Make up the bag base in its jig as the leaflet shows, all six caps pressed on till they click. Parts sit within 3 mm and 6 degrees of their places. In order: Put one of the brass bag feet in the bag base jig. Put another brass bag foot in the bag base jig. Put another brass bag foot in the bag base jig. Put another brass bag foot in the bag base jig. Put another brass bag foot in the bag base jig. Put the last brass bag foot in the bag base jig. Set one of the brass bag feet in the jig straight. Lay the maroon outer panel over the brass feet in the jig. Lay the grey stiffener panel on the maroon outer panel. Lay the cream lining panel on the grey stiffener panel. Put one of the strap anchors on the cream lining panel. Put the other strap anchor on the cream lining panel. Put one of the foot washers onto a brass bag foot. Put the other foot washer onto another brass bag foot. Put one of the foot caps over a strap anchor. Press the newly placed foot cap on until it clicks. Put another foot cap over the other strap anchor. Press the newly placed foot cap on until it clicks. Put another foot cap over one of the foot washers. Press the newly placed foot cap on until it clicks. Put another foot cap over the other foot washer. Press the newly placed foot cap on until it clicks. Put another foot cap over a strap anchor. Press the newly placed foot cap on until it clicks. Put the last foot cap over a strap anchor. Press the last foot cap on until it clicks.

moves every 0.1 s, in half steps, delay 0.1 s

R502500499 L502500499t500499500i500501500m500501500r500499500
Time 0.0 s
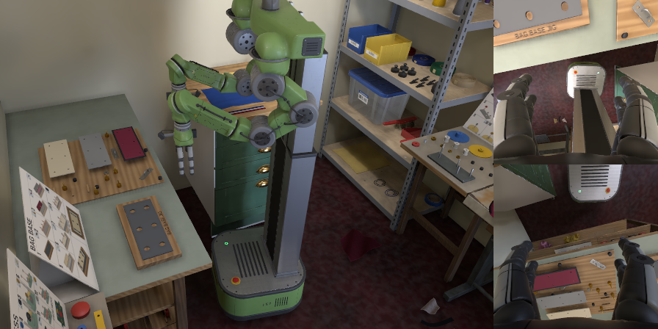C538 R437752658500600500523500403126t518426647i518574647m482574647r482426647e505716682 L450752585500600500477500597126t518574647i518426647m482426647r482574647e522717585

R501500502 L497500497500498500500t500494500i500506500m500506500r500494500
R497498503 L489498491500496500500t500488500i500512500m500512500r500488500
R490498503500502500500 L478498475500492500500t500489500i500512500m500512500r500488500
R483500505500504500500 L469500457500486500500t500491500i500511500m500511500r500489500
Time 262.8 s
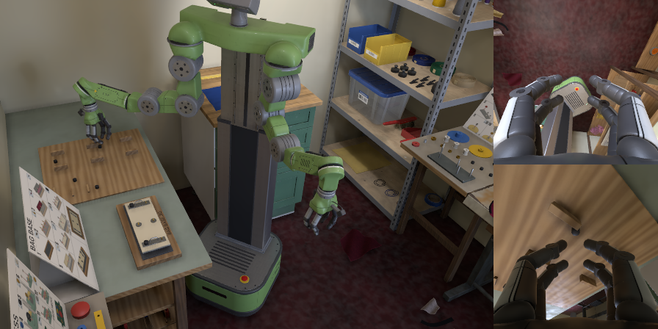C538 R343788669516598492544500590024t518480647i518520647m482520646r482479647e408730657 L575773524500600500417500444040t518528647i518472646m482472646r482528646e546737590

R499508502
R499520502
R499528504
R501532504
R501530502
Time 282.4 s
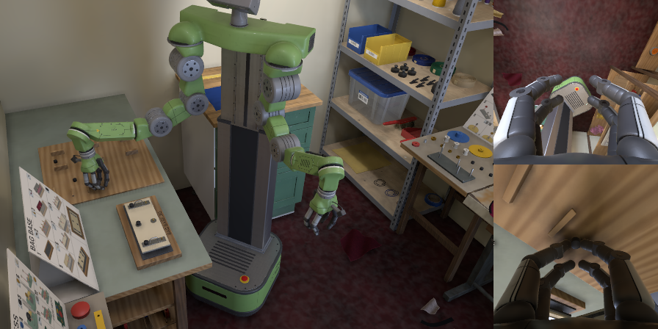C538 R360798597517598495528501596012t518487647i518514646m482510645r482493645e418741634 L575774524500600500417500444040t518528647i518472646m482472646r482528646e546737591

Rm500496499
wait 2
R501490502
R502478499
R511460495
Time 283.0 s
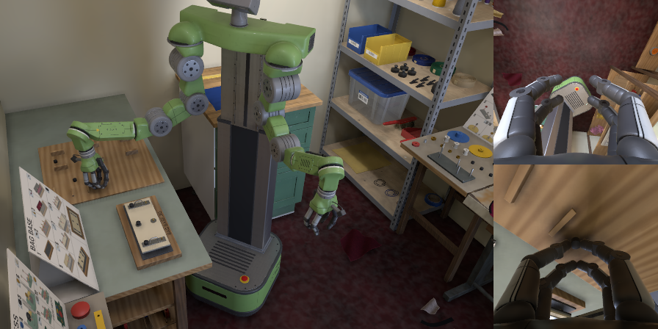C538 R359797597516598494528501596011t518487646i518514646m482508644r482495644e418741634 L575773524500600500417500444040t518528647i518472646m482472646r482528646e546737591

R523446485
R543438469
R560442456502498499500
R574454446
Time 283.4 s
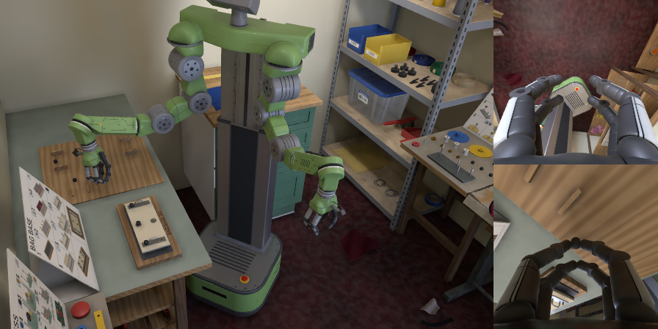C538 R366786592516599494528501596011t518487646i518514646m482508644r482495644e421737634 L575773524500600500417500444040t518528647i518472646m482472646r482528646e546737591

R579466440
R582478437499498498500
R582486437
R584494437
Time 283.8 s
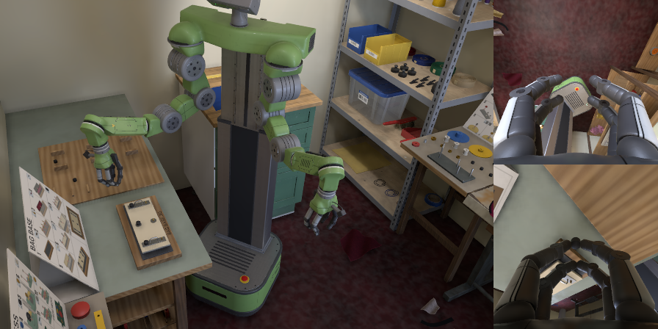C538 R382779579516599495526500596011t518487646i518514646m482508644r482495644e428735632 L575774524500600500417500444040t518528647i518472646m482472646r482528646e546737591

R584498437
R584500437499498498500
R582500437
R582500437
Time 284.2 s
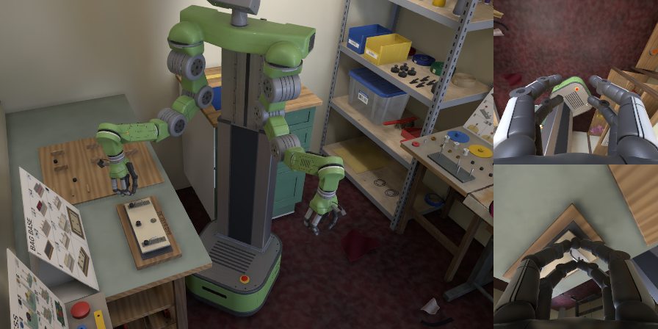C538 R400779565516599496525500597011t518487646i518514646m482508644r482495644e433737629 L575774524500600500417500444040t518528647i518472646m482472646r482528646e546737591

R582502437
R582502437499498498500
R581502440
R570502447
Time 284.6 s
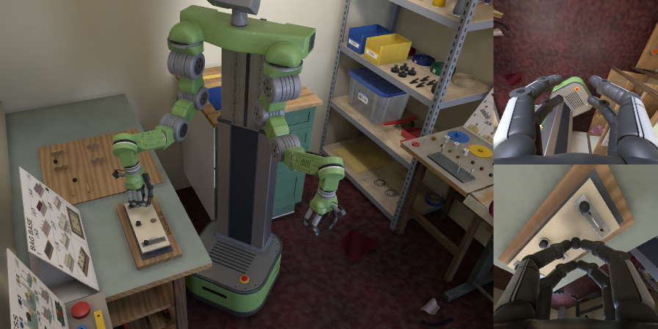C538 R417780552516599497524499597011t518487646i518514646m482508644r482495644e436740623 L575774524500600500417500444040t518528647i518472646m482472646r482528646e546737591

R558502457
R539504470
R522504483
R509502495
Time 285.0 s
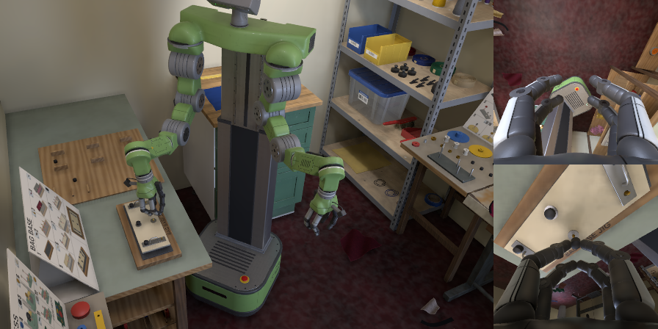C538 R428781543517599497524499597011t518487646i518514646m482508644r482495644e438741616 L576774524500600500417500444040t518528647i518472646m482472646r482528646e546737591

hold
R499500502498498501500
hold
hold
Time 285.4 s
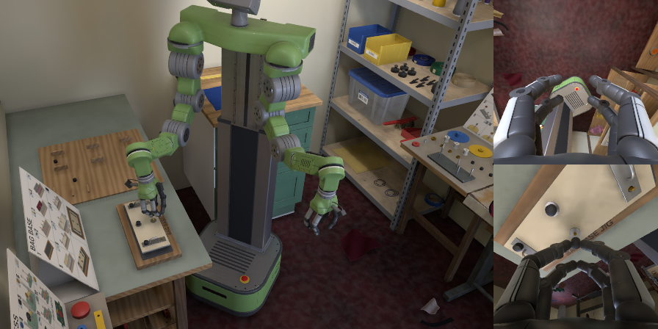C538 R429781542516599496524500597011t518487646i518514646m482508644r482495644e439742616 L576774524500600500417500444040t518528647i518472646m482472646r482528646e546737591

R499506502499502498500
R498514501
R498518501
R499516502
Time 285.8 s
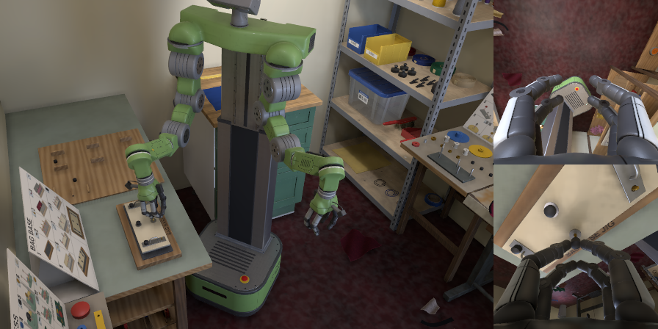C538 R429783542517598496524500597011t518487646i518514646m482508644r482495644e438743616 L576774524500600500417500444040t518528647i518472646m482472646r482528646e546737591

R499514504
R499512502
R501510502
R501508502
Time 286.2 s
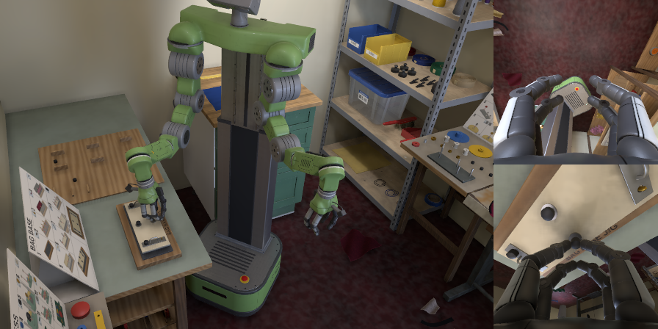C538 R429786542517598496524500597011t518487646i518514646m482508644r482495644e438744616 L576774524500600500417500444040t518528647i518472646m482472646r482528646e546737591

R499508502
R499504502t500505499i500492498m500497499r500503499
Rt500502499i500497499m500499499r500501499
Rt500499500i500501500m500501500r500499500
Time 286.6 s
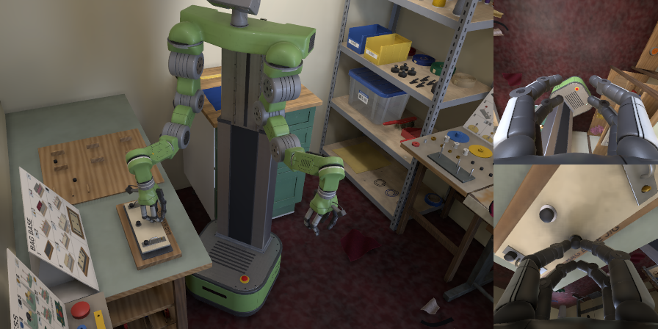C538 R429787542517598496525500597012t518487647i518514647m482508644r482495645e439745617 L576774524500600500417500444040t518528647i518472646m482472646r482528646e546737591

Ri500501500m500501500
Rt500498500i500502500m500502500r500498500
Rt500498500i500502500m500503500r500497500
Rt500495500i500505500m500507501r500492501
Rt500496500i500504500m500508502r500489502
Ri500502500m500507502
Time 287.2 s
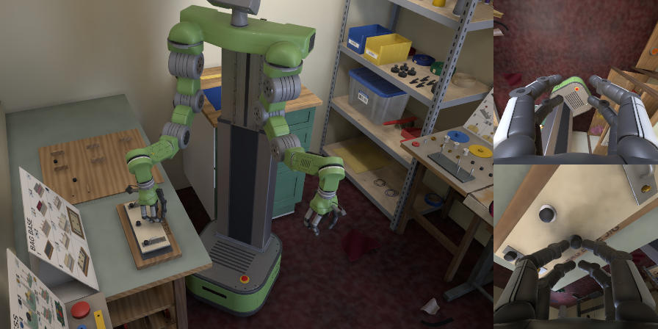C538 R429788542517598496524500597019t518483647i518518647m482512645r482491645e439745617 L576774524500600500417500444040t518528647i518472646m482472646r482528646e546737591

Rr500493501
Rm500503501
Rm500502500
hold
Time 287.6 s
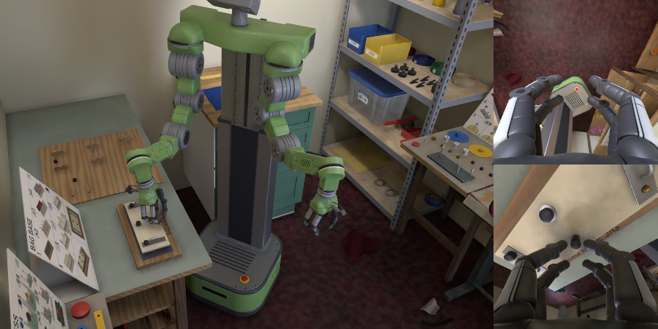C538 R429788542517598496524500597024t518480647i518520647m482519647r482481646e439745617 L576774524500600500417500444040t518528647i518472646m482472646r482528646e546737591

hold
R499484502
R499470504t500503500i500497500m500498500r500503500
R499476504t500505500i500495500m500495500r500505500
R501490502t500505500i500495500
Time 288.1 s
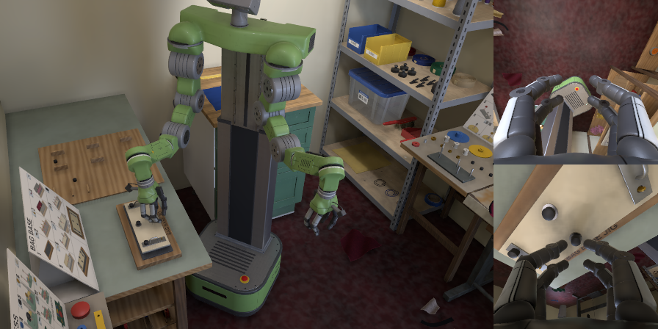C538 R429785542517598496525500597022t518481647i518519647m482520646r482481646e438744617 L575774524500600500417500444040t518528647i518472646m482472646r482528646e546737591

Rt500505500i500495500m500495500r500505500
Rt500505500i500495500m500495500r500505500
Rt500505500i500495500m500495500r500505500
Rt500505500i500495500m500495500r500505500
